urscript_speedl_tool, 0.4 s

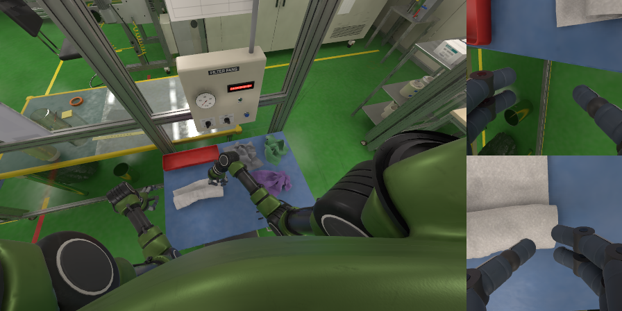R -81 882 285, 3 99 -12, 97 0 23, 15, tips 0 -17 145, 12 15 146, -12 15 147. L -423 861 210, 3 87 48, 20 47 -86, 51, tips 0 35 145, 12 -33 146, -12 -33 146. Base. Camera 1773, 0 88 47, 100 0 0

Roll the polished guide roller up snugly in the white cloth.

speedl(in_tool([0.001, -0.075, 0.006, 0.00, 0.07, 0.00]), a=5) # right
rq_move(225) # right
set_thumb([0.000, 0.000, 0.000]) # right
set_index([0.000, 0.000, 0.000]) # right
set_middle([0.000, 0.000, 0.000]) # right
speedl(in_tool([0.000, 0.000, 0.000, 0.00, 0.00, 0.00]), a=5) # left
rq_move(150) # left
set_thumb([0.000, 0.000, 0.000]) # left
set_index([0.000, 0.000, 0.000]) # left
set_middle([0.000, 0.000, 0.000]) # left
set_base([0.000, 0.000, 0.000])
